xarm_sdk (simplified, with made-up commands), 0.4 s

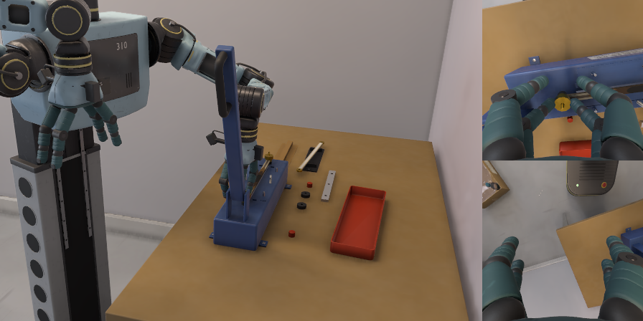R 329 -262 304, 0 0 -100, 0 100 0, 112, tips 19 -66 131, 19 66 131, -19 66 131, -19 -66 131. L 410 114 102, -7 -1 -100, -18 98 0, 36, tips 19 26 131, 19 -26 131, -19 -17 133, -19 18 133. Base. Camera 1035 -813 640, -51 77 -38, 82 57 3
right.set_servo_cartesian([329.2, -262.1, 304.3, 179.9, -0.1, -180.0])
right.set_gripper_position(850)
right.move_thumb(18.6, -65.8, 131.2)
right.move_index(18.6, 65.7, 131.2)
right.move_middle(-18.6, 65.7, 131.2)
right.move_ring(-18.6, -65.7, 131.2)
left.set_servo_cartesian([410.1, 114.3, 101.9, 179.7, -4.0, -169.8])
left.set_gripper_position(271)
left.move_thumb(18.6, 25.8, 131.2)
left.move_index(18.6, -26.1, 131.2)
left.move_middle(-18.6, -17.4, 132.5)
left.move_ring(-18.6, 17.8, 132.7)
base.move(0.0, 0.0, 0.0)

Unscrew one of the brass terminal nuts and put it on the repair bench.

right.set_servo_cartesian([329.2, -261.9, 304.4, 179.9, -0.1, -180.0])
left.set_servo_cartesian([409.9, 113.3, 104.2, 179.8, -4.0, -166.2])
left.set_gripper_position(272)
left.move_thumb(18.6, 26.0, 131.2)
left.move_index(18.6, -25.9, 131.2)
left.move_middle(-18.6, 0.2, 125.9)
left.move_ring(-18.6, 0.0, 126.0)
